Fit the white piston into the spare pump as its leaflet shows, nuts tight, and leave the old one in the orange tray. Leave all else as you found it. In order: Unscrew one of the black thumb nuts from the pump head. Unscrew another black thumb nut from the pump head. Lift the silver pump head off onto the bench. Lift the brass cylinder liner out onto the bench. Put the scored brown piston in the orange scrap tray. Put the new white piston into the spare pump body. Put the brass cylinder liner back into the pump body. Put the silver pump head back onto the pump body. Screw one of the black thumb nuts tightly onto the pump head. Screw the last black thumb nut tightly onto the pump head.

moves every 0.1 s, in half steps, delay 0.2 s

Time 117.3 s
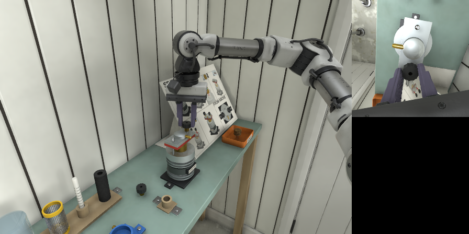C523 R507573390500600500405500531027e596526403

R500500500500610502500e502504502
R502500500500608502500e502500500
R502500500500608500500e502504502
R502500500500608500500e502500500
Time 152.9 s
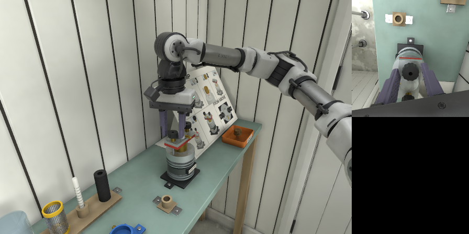C523 R497573375500600500402500521038e580535405

R500498500502388500500e500494498
R500500500500388498500e498500500
R500500500500396498500
R500500500500436500500
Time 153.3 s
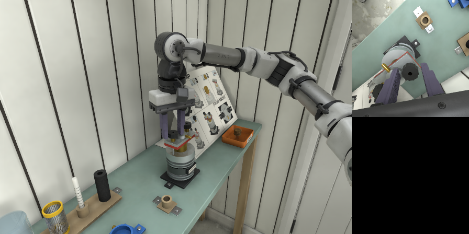C523 R497573375500600500419500442038e580535405

R500500500500478500500
R500500500
R500500500500500500478
hold
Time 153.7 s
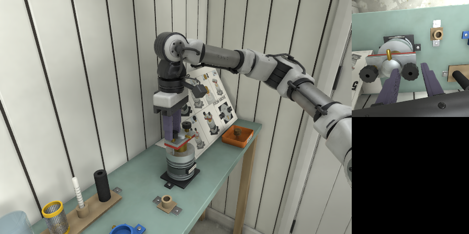C523 R497573375500600500456500410038e579537406

hold
hold
hold
hold
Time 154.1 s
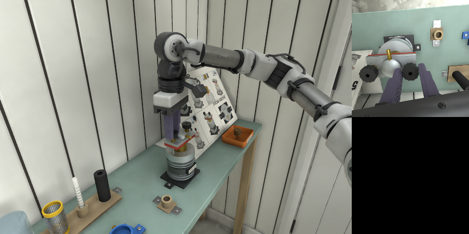C523 R497573375500600500457500410027e579537406

R500500500500508500500
R500500500500546500500
R500502500500588500500
R500502500500608500500
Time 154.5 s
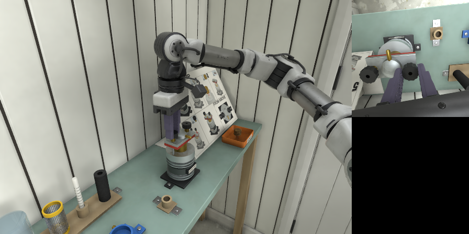C523 R497573375500600500451500413027e579537406

R500502500500610500500
R500502500500610500500e515454484
R500502500500612500500e509474491
R500502500500612502500e505490497
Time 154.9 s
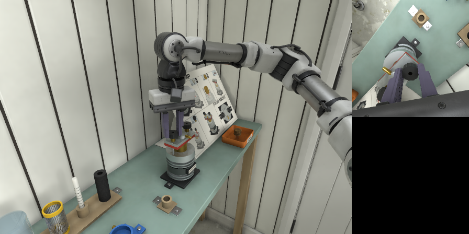C523 R497573375500600500404500474027e581530404

R500502500500610502500e502502500
R500502500500610502500e502500500
R500502500500612502500e500504502
R500502500500612502500e502500500
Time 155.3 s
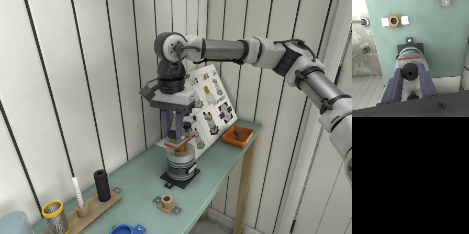C523 R497573375500600500416500554027e582526402

R500502500500610502500e500506502
R500502500502610502500e500500500
R500502500502612500500e500500500
R500502500500612500500e500496498
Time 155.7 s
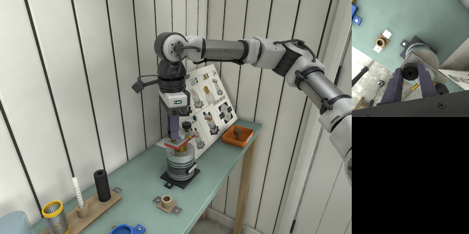C523 R497573375500600500483500599027e582526402

R500502500500610500500e500502500
R500502500500610500500e500504502
R500502500500612500500e497512506
R500502500500612500500e500500500
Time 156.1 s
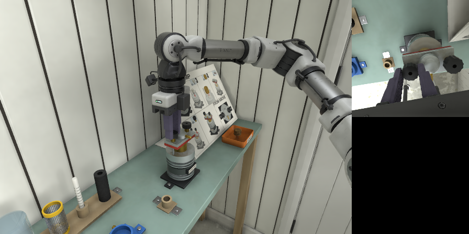C523 R497573375500600500562500579027e582526402

R500502500500610500500e500498498
R500502500500610500500e502496498
R500502500500612500500e500502502
R500502500500612500500e500500500
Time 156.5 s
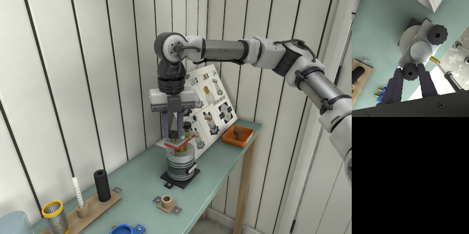C523 R497573375500600500600500508027e582526402

R500502500500604500511
R500502500500566500500
hold
hold
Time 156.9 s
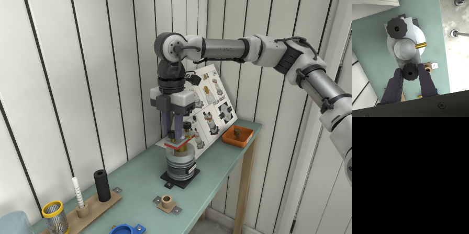C523 R497573375500600500576500436027e582525401

hold
hold
R500498500502492500500
R500500500502454500500e495522509
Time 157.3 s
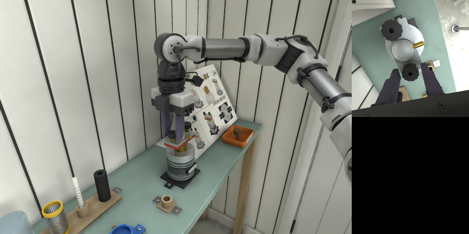C523 R497574375500600500574500433038e583523401

R500500500500412500500
R500500500500392500500
R500500500500390500500
R500500500500390500500
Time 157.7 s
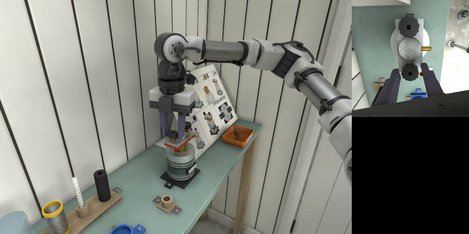C523 R497574375500600500596500471038e582528403

R500500502500388500500
R498500500500388500500e497510504
R500500500502390498500
R500500500502390498500e500494498
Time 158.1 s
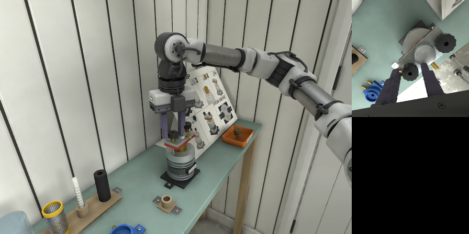C523 R497574375500600500586500551038e580535405

R500502500500388500500e500500500
R500500500500388500500e502498500
R500500500500390500500e500500500
R500500500500390500500e500502500
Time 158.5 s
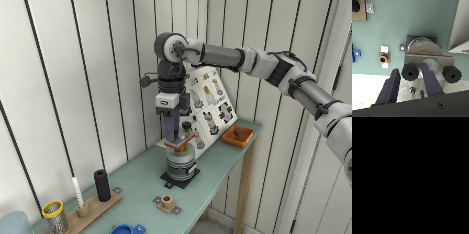C523 R497574375500600500520500598038e579535405

R500500500500388500500e502496498
R500500500500388500500
R500500500500390498500e500498500
R500500500500390498500e500496500
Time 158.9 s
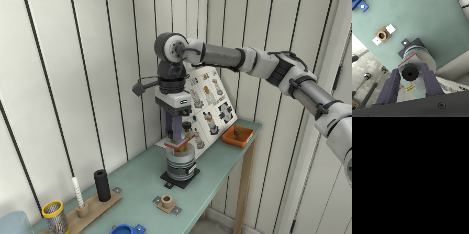C523 R497574375500600500441500581038e580535405

R500498500500390500500e505488497
R500500500500388500500
R500500500502388500500e500500500
R500502500500388500500e502498500
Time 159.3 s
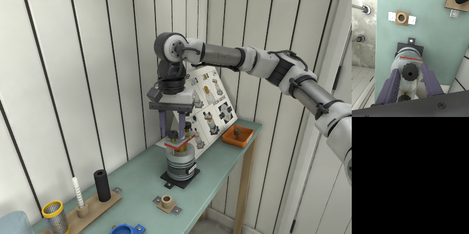C523 R497574375500600500401500511038e580535405

R500500500500390498500e500500500
R500500500500390498500e500496498
R500500500500396500500
R500500500500436500500
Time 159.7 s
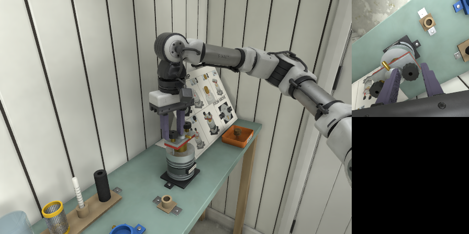C523 R497574375500600500425500434038e580535405

R500500500500476500500
R500500500
R500500500500500500478
hold
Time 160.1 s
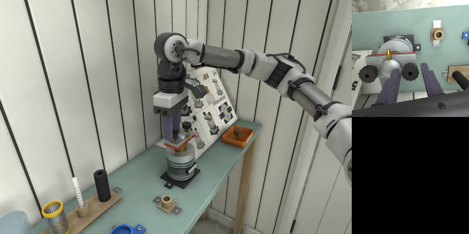C523 R497574375500600500457500410038e579537405

hold
hold
hold
hold
hold
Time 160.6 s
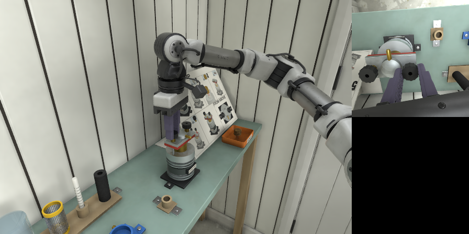C523 R497574375500600500457500410026e579537405

hold
R500500500500548500500
R500500500500594500500
R500500500500610500500e514456488
R500500500500610500500
R500500498500610500500
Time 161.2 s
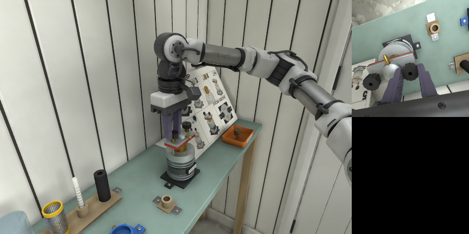C523 R497574375500600500429500430026e580534405

R500500498500610502500e505490497
R500500498500612502500
R500500500500612502500e500502500
R500500500500612502500e502502500
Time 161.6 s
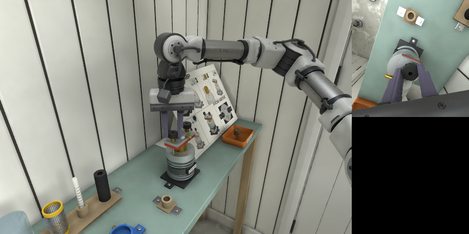C523 R497574375500600500400500505026e582527402

R500500500500610502500e500506502
R500500498500610502500e502500500
R498500500500610502500e500504502
R498500500500612502500e502496498
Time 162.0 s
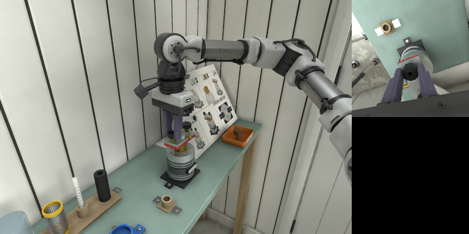C523 R497574375501600500436500577026e582526402

R498500500502612502500e500504502
R500500500502612502500e502498498
R500500500500612502500e500502500
R500500500500612500500e500496498
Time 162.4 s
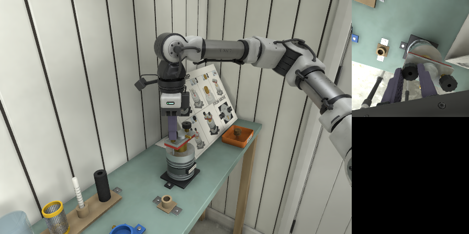C523 R497574375500600500514500599026e582527402

R500500500500610500500e498502502
R500500500500612500500e500496498
R500500500500612500500e498504502
R500500500500612500500e500500500
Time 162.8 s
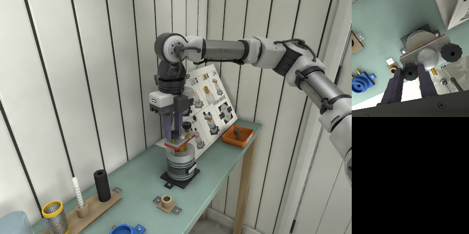C523 R497574375500600500583500556026e582526402

R500500500500612502500e500500500
R500500500500614500500e502494498
R500500500500606500500
R500500500500568500500
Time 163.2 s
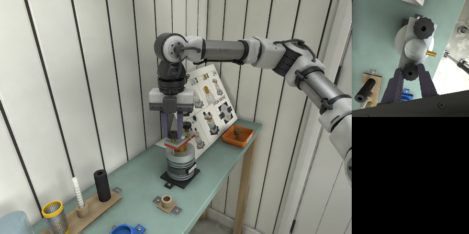C523 R497574375500600500597500477026e582526402

R500500500500528500500
hold
hold
R502500500500502500516
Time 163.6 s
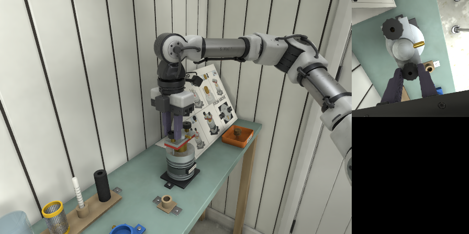C523 R496574375500600500575500434027e583523401

hold
hold
hold
hold
R498500500
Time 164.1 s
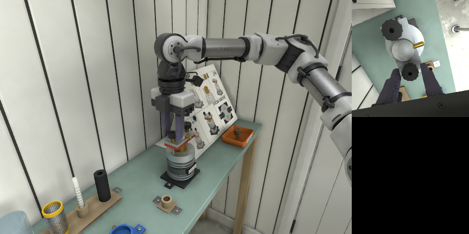C523 R497574375500600500574500433042e583523401

R500496500
R503470496
R509440493
R520422487
R527418482e517470484
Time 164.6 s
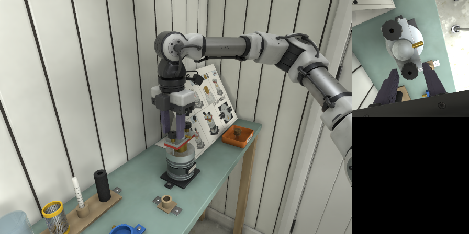C523 R497571374500600500574500433042e583522400

R529432482
R525450484
R516472490
hold
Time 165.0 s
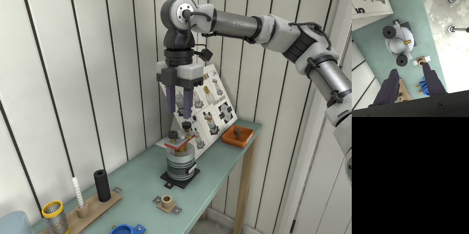C523 R502555371500600500574500433042e587515397

hold
hold
hold
hold
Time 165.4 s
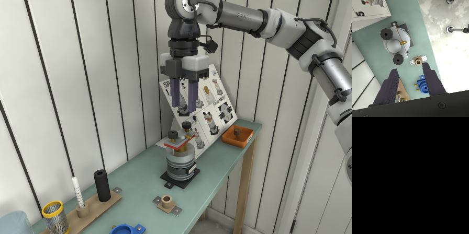C523 R504551370500600500574500433042e588513396

hold
hold
hold
hold
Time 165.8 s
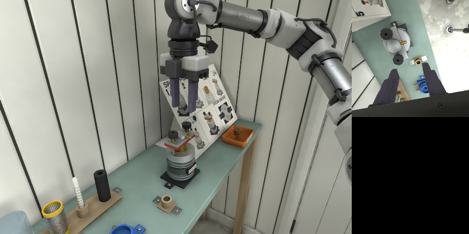C523 R504551370500600500574500433042e588513396

hold
hold
hold
hold
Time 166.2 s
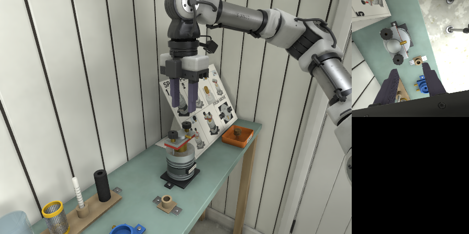C523 R504551370500600500574500433042e588513396

done
